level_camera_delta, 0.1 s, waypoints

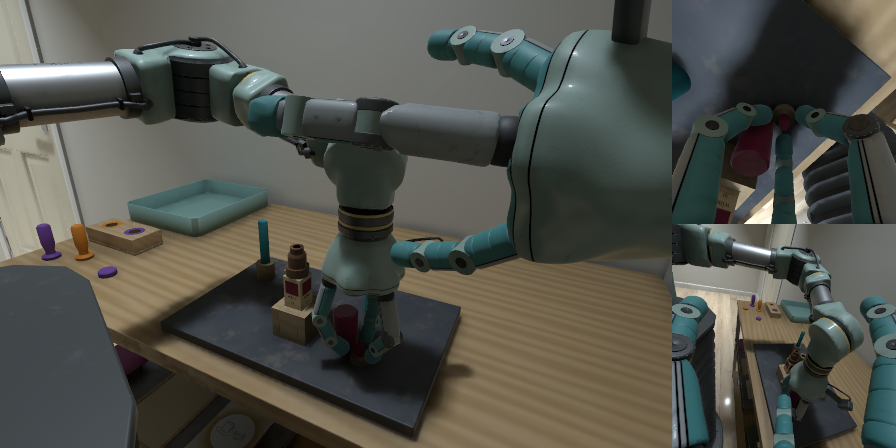R 32 38 231, -66 7 74, 73 25 63, 142, tips 0 -82 147, 71 41 147, -71 41 147. L 33 306 382, 0 100 0, 58 0 -82, 26, tips 0 21 146, 18 -11 146, -19 -11 146. Camera 350, 0 36 93, 100 -1 0

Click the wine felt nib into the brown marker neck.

R500500501500500500500 L500501500500501499493t500497500i496502500m504502500
